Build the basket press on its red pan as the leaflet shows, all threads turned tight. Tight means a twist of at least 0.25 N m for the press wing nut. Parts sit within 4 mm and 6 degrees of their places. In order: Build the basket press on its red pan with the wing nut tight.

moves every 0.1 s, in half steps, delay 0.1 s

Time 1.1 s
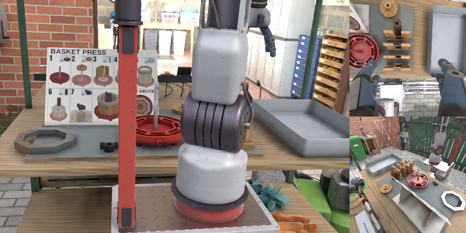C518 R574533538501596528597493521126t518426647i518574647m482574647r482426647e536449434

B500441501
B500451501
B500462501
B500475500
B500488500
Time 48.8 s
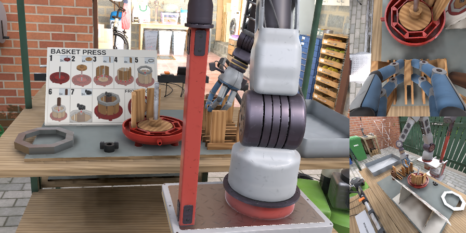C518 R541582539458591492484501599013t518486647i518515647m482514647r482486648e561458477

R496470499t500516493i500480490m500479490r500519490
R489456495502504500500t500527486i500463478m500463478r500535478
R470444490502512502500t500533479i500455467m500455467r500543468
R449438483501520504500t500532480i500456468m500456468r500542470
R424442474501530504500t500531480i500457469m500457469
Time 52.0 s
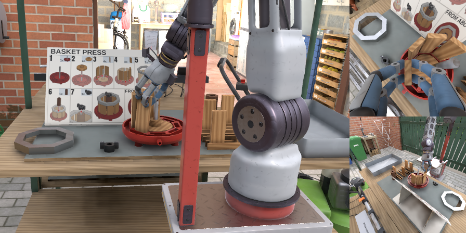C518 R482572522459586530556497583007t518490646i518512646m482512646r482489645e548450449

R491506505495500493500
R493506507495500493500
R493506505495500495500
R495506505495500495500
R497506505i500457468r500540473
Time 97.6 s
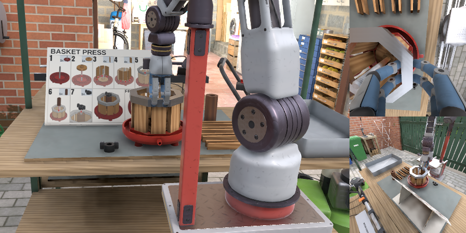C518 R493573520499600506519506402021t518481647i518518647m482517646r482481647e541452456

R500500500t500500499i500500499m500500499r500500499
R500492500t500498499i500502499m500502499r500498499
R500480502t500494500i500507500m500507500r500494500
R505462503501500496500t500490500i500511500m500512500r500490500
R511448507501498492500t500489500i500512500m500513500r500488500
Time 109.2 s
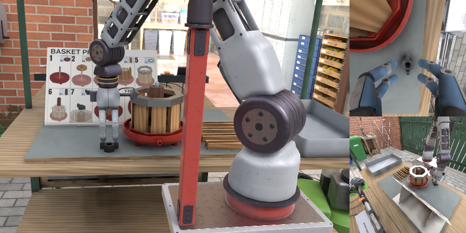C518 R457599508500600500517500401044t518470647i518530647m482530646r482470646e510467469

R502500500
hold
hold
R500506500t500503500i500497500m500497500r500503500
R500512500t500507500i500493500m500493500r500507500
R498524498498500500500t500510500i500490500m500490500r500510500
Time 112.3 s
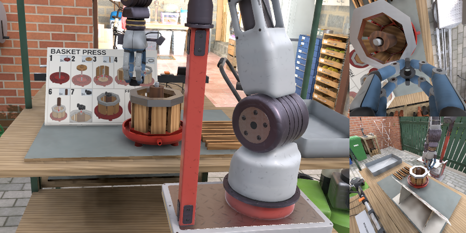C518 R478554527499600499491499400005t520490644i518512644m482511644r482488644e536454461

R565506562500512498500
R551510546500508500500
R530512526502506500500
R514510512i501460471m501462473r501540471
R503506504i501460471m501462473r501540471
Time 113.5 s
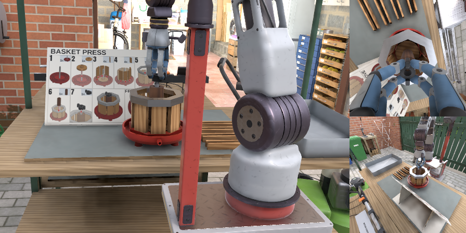C518 R491556539500600498483498402005t520490644i518512644m482511644r482488644e538455466

R500508500i502460471m502462473r502541471
R500510500i502460471m502462473r502541471
R498510498i502460471m502462473r502541471
R500508500i502460471m502462473r502540471
R500498500i502460471m502462473r502540471
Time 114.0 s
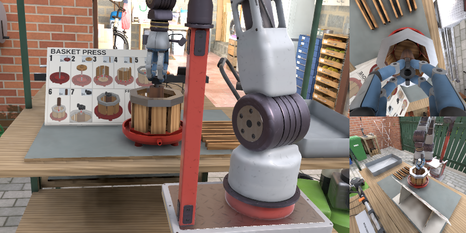C518 R490558539499600498483497402005t520490644i518512644m482511644r482488644e538456467

Ri502460471m502462473r502540471
Ri502460471m502462473r502540471
Ri502460471m502462473r502540471
Ri502460471m502462473r502540471
Ri502460471m502462473r502540471
Ri502460471m502462473r502540471
R500500498500516500500i502460471m502462473r502540471
R500502498500536500500i502460471m502462473r502540471
R500504498498560500500i502460471m502462473r502540471
R500504500498576500500i502460471m502462473r502540471
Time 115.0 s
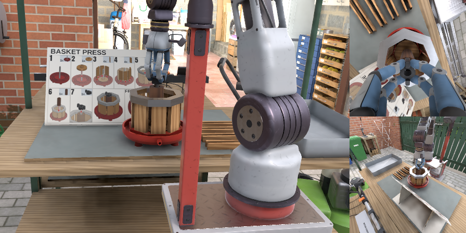C518 R490558539498600498455497411005t520490644i518511644m482511644r482488644e538456466

R500504498498588500500i502460471m502462473r502540471
R500504498500590500500i502460471m502462473r502540471
R500504498500592500500i502460471m502462473r502540471
R500502498500590500500i502460471m503462473r502540471
R500502498498590500500i503460471m503462473r503541471
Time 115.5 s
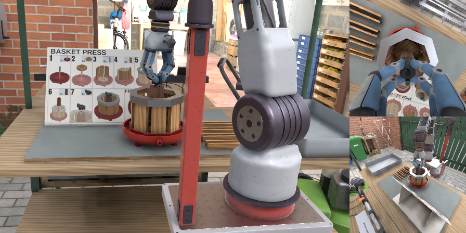C518 R490558539497600500408497460005t519490644i518511644m482511644r482488644e539455465

R500502498498590500500i503460471m503462473r503541471
R500502498500592502500i503460471m503462473r503540471
R500502498500592502500i503460471m503462473r503540471
R500502498500592502500i503460471m503462472r503540470
R500502498498590500500i503460471m503461472r503540470
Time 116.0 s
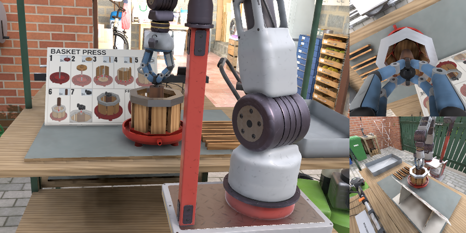C518 R491558539498600502407497536005t519490644i518512644m482511644r482488644e539455464

R500502498498590500500i503460471m503461472r503540470
R500502498498590500500i503460471m503461472r503540470
R500502498500592502500i503460471m503461472r503540470
R500502498500592502500i503460471m503461472r503540470
R500502498500586502500i503460471m503461472r503540470
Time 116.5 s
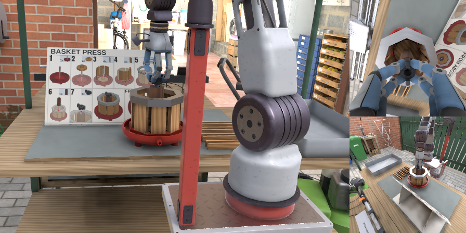C518 R491558539500600503459497591005t519490644i518512645m482511644r482488644e538455464

R500502498500556500500i503460471m503461472r503540470
Ri503460471m503461472r503540470
Ri503460471m503461472r503540471
Ri503460471m503461472r503540471
Ri503460471m503461472r503540471
Rt500491499i501496496m500499500r501504496
Rt500474503i500514502r500486502
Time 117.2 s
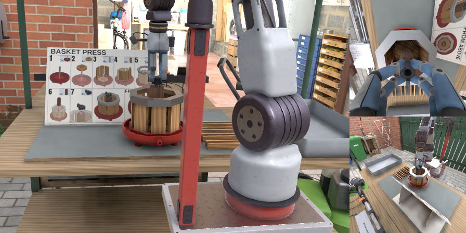C518 R491558539501600503482497598005t519490644i518512644m482511644r482488644e538455464

Rt500469505i500519505r500481505
Rt500469502i500519504r500481504
Rt500472499i500520503m500498500r500480503
Rt500477498i500520501r500480501
Rt500485499i500520500m500498499r500480500
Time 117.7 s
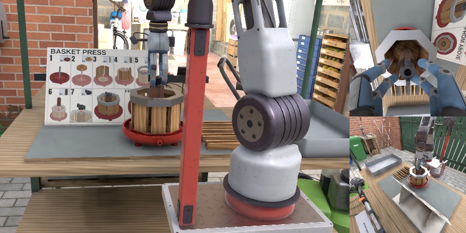C518 R491558539501600504482497598080t520443646i518539649m482513645r482461649e538455464

Rt500489499i500521498r500479498
Rt500491499i500521497r500479497
Rt500491499i500520495r500480495
Rt500492498i500520494r500480494
Rt500492498i500516495r500484495
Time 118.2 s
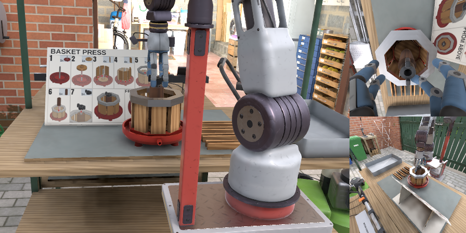C518 R491558539501600504482497598126t520427645i518569645m482513645r482430645e538455464

Rt500492498i500511497r500489497
R500498500t500493499i500508498r500492498
R503492495t500493498i500507498r500493498
R509488489t500492496i500507497r500493497
R513488476500498500500t500495497i500506497r500495497
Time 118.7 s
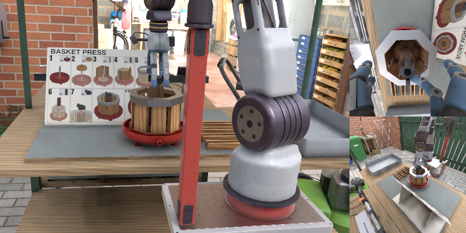C518 R491558538501600503482497598126t520416642i518584641m482514645r482415640e539455463

R513496466498496500500t500499499i500504498r500497498
R502498455
R483502452498496500500r500499500
R460500461500496500500
R445502481500494500500m500496499
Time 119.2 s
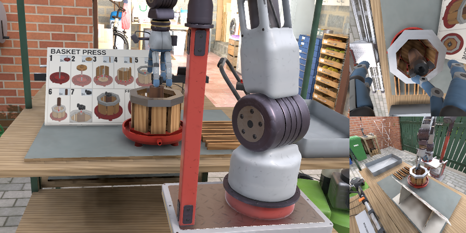C518 R491557529500600503479497598126t520414640i518589638m482514645r482411638e541453457

R443502508
R450502533498494500500
R471502552
R492502562498494500500
R522502556500494502500
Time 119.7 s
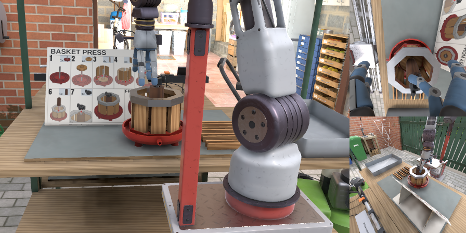C518 R480557536501600502475498597126t520414640i518589638m482508643r482411638e534456465

R542504545500494502500
R557502518500496500500
R560502496500496500500
R552500469500496500500
R536500451500494500500
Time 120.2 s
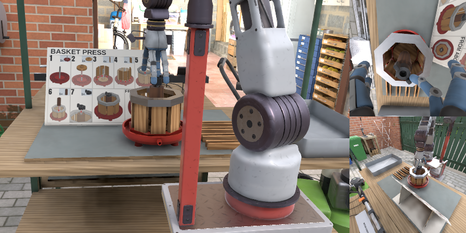C518 R491557540499600502471498596126t520414640i518589638m482513645r482411638e539455464

R508502440
R484500442500496498500
R460502457498496498500
R444500477498494500500
R440502504498494500500
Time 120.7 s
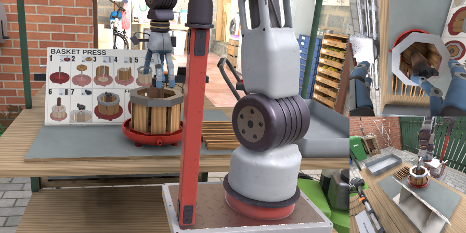C518 R489557527500600502467498595126t520414640i518589638m482512645r482411638e540453458

R447502527
R466504549498496500500
R488502560498494500500
R516502558500494500500
R537502547500494502500
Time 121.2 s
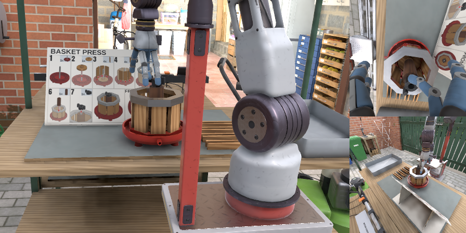C518 R481557536500600500463500593126t520414640i518589638m482508643r482411638e534457467

R556502525
R561502502500496500500
R555500472500496500500
R538502454500494500500
R514502442
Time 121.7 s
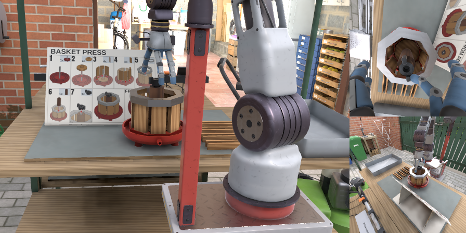C518 R494558536499600501459499591126t520414640i518589638m482514645r482411638e540454462

R490502441498496498500
R465500452498496498500
R448500473498494500500
R441500498500494500500
R444502522500494500500
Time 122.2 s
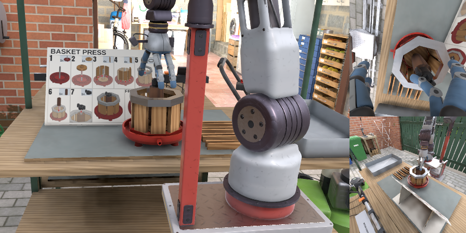C518 R486558527500600500455500589126t520414640i518589638m482509644r482411638e539453459

R460504546498496500500
R482504559498496500500
R512504559498494500500
R533502548
R544504528500496500500
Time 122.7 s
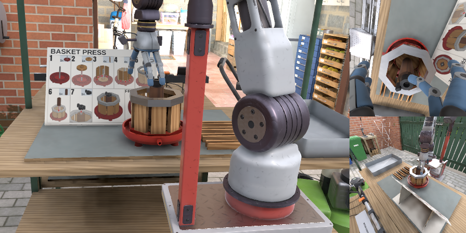C518 R484558539500600499451501587126t520414640i518589638m482509644r482411638e534457468

R542508508500496500500
R532512496
R517512494
R507508495
hold
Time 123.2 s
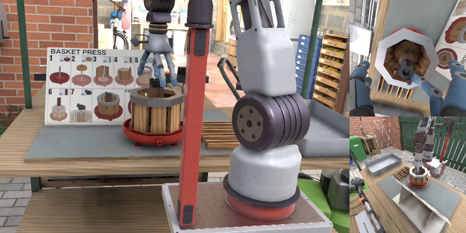C518 R490560539500600499450501586126t520414640i518589638m482513645r482411638e537456467

hold
hold
Rt499515506i500488507m500499501r500513507
Rt499528511i500484508r500516508
Rt499532511i500480509m500499501r500520509
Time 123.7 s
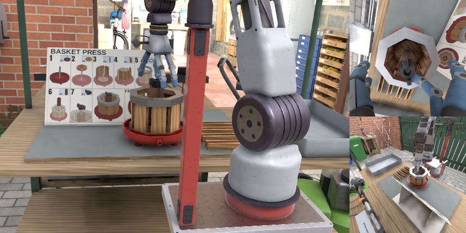C518 R491560539500600499450501586126t519428646i518581643m482514646r482420643e537456467

Rt499533507i500480507m500500501r500520507
Rt500533503i500479506m500498500r500521506
Rt500534499i500479504m500482493r500521504
Rt500533495i500479503m500482492r500521503
Rt500525492i500479501r500521501
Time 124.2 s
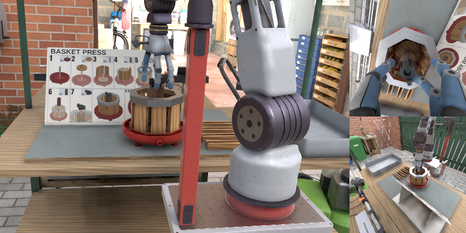C518 R490561539500600499450501586061t519476653i518553651m482512646r482448652e537456467

Rt500518491i500479500r500521500
Rt499521487i500479498r500521498
Rt498526483i500479497r500521497
Rt497530479i500480496r500520496
Rt495532475i500480494r500519494
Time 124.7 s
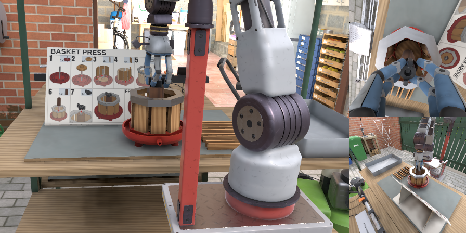C518 R491561539501600499450501586012t521492645i518520650m482509644r482482650e537456467

R496494503500504502500t494531475i500481493r500515494
R494494503500514502500t494530476r500519492
R494494503500530502500
R495494505498546502500
R497494506499558504500r500511494
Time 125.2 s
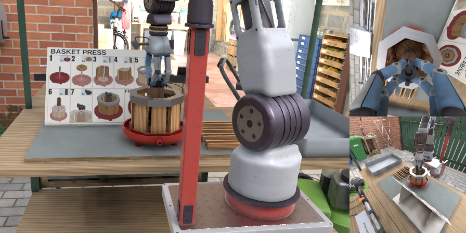C518 R491561538501600500462501593012t518493645i518521650m482514645r482490647e537456467

R497494508499562504500m500482493r500513493
R497494508501564504500r500514493
R497494508500564502500i500481493m499481493
R497494508500564502500m499481493
R499494508500564502500m499480492
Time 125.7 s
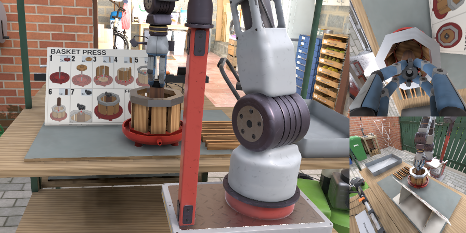C518 R490561538501600500514500599012t517492645i518521650m482514645r482491646e537456467

R499494508501564504500
R501494508501564504500
R501494508500556502500
R503494508500542502500
R502500500500488500500
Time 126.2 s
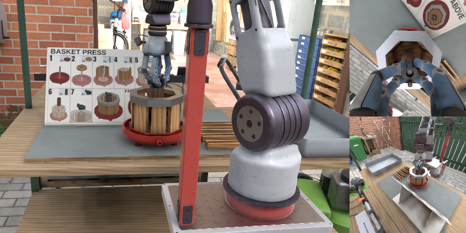C518 R489561538500600500559500581011t515492644i518520650m482518646r482491646e537456467

Ri500483494m499475490
Ri500482493m499474489
Rt499529478i500480493m499474489
Rm499474490
Rt499519489i500488497m499484495r500508497
Rt500503498i500498499m500497499r500502499
Rt500499500i500501500m500501500r500499500
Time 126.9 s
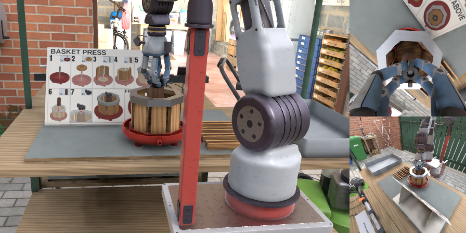C518 R490561538501600500551499586012t517493644i518521650m482518646r482491646e537456466

hold
Rt499501499i500502500m500502500r500500499
R502498502t499501499i500502500r500500499
R502490500t499498499i500505499m500504500r500497499
R504476499t500490501i500505498m500509500r500489500
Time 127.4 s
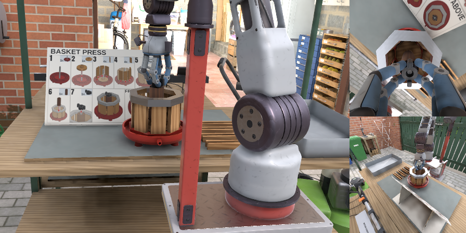C518 R490560538500600500552500586020t516488644i518525649m482522646r482487646e537456466

R507462493t501484501i500505497m500512500r500483500
R514450482t501479501i500506498m500512500r500484501
R522442467t501485501i500507498m500511500r500487500
R533440449t501492501i500506499r500492500
R540446438m500504500r500495500
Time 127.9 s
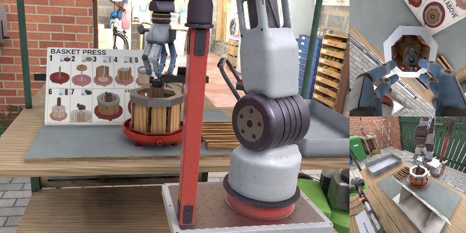C518 R495547530500600500552500586050t518466646i518533646m482537646r482468646e543452457

R542454436i500502500m500501500
R537466444m500499500
R527476460m500498500
R517486475m500497500
hold
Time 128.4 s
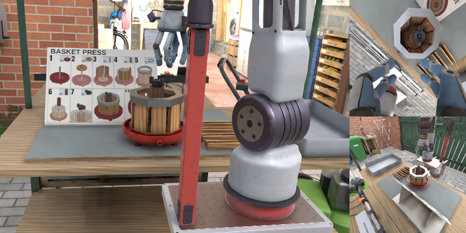C518 R502540520500600500552500586052t518466646i518534646m482536646r482466646e552449443

hold
hold
hold
hold
hold
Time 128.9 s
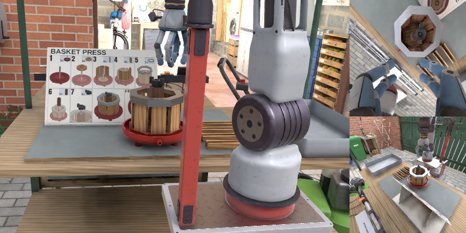C518 R502540519500600500552500586052t518466646i518534646m482535646r482466646e552449443

hold
hold
hold
hold
hold
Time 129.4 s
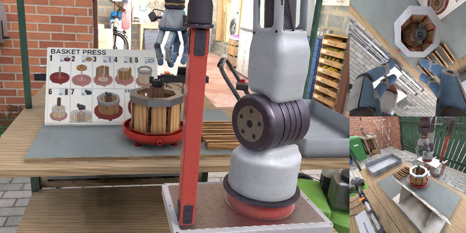C518 R502540520500600500552500586052t518466646i518534646m482535646r482466646e552449443

done
